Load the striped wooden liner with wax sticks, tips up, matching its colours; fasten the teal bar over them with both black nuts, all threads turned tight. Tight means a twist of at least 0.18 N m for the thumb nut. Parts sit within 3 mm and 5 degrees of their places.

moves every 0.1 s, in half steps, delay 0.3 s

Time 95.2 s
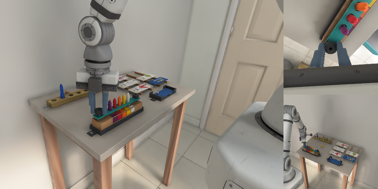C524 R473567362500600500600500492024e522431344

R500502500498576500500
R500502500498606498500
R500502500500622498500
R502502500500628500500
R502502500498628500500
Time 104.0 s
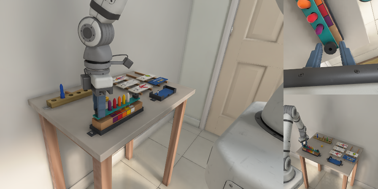C524 R473567362500600500567500426035e521431345

R500498500502374500500
R500500500502374500500
R502500500502374500500
R500500500500374500500
R500500500500374500500
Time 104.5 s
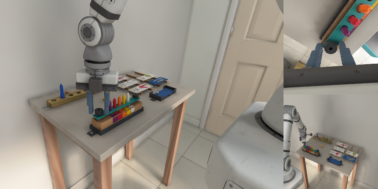C524 R473567362500600500596500526035e521431345

R500500500502374500500
R500500500502374500500
R500498500502374500500
R500500500502374500500
R502500500502374500500
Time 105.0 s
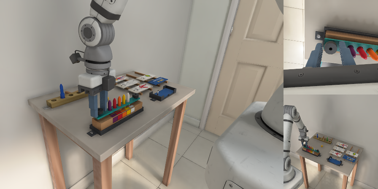C524 R473567362500600500520500598035e521431345

R502500500500374500500
R500498500500374500500
R500498500502374500500
R500500500502372502500
R500500500502374500500
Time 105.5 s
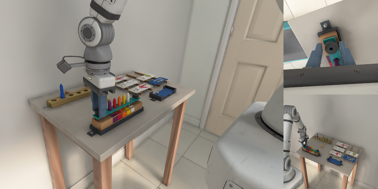C524 R473567362500600499422500562035e521431345

R500500500502374500500
R500500500502374500500
R500500500500380500486
R500500500500412500500
R500500500500448500500
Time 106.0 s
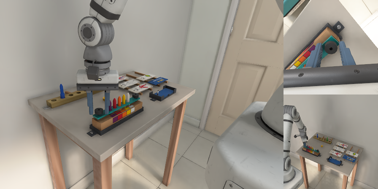C524 R473567362500600500409500458035e521431345

R502500500500476500500
hold
hold
hold
hold
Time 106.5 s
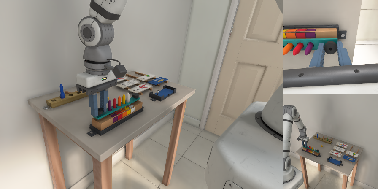C524 R473567362500600500445500416025e521431345

hold
R500500500500550500500
R502500500500600500500
R502500500498628500500
R502500500498628500500
R500500500498628500500
R500500500498628500500
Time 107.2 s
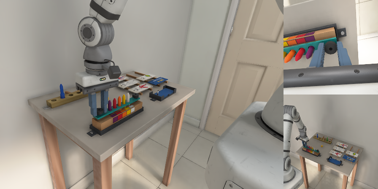C524 R473567362500600500415500447025e521431345

R500500498498630500500
R502500498498630500500
R502500498498628500500
R500500498498628500500
R500500500498628500500
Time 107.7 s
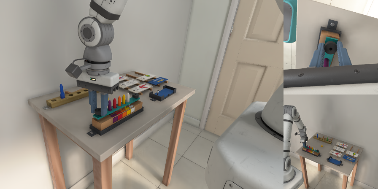C524 R473567362500600500416500554025e521431345

R500500500498628500500
R502500500498630500500
R502500500498630500500
R500500498498628500500
R500500500498628500500
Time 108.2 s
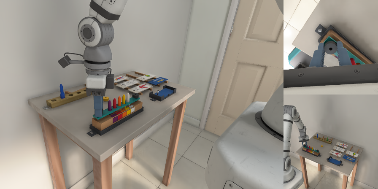C524 R473567362500600501523499597025e521431345

R500500500498628502500
R502500500498628502500
R502500500496628503500
R500500500496630503500
R500500500498630500500
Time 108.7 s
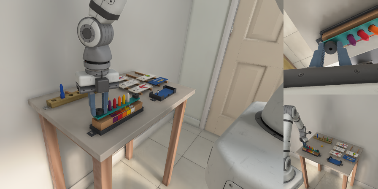C524 R473567362500600501594499533025e521431344

R500500500498628500500
R500500500498628500500
R502500500500628500500
R502500500500630500500
R502500500498620500510
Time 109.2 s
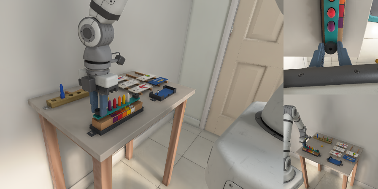C524 R473567362500600500571500429025e521431345

R502500500498578500500
R502500500500534500500
hold
R498500498500492500500
R500500500500450500500
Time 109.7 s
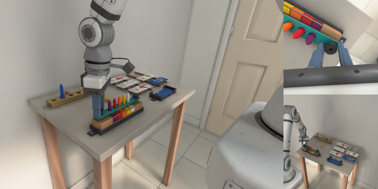C524 R473567362500600500487500401035e521431345

R500500500500406500500
R500498500502380500500
R500498500502374500500
R500500500502372500500
R500500500500374500500
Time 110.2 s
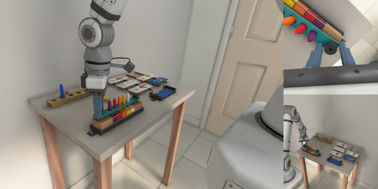C524 R473567362500600500539500408035e521431345

R500500500500374500500
R500498500502374500500
R500500500502374500500
R500500500502374500500
R500500500500374500500
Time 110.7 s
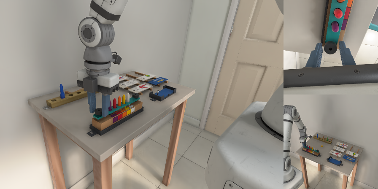C524 R473567362500600500600500494035e521431345

R500498500500374500500
R500498500502374500500
R500500500502374500500
R502500500502374500500
R500500500500374500500
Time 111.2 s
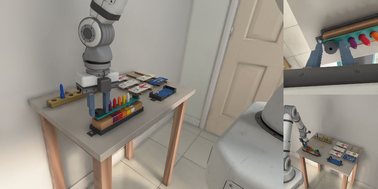C524 R473567362500600500560500580035e521431345

R500500500502374500500
R500500500502374500500
R502500500502374500500
R500500500500374500500
R500500500500374500500
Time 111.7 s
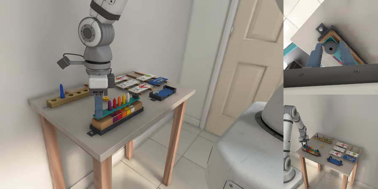C524 R473567362500600500456500590035e521431345

R500500500502374500500
R500498500502374502500
R500498500500374502500
R500500500500374500500
R500500500502380500486
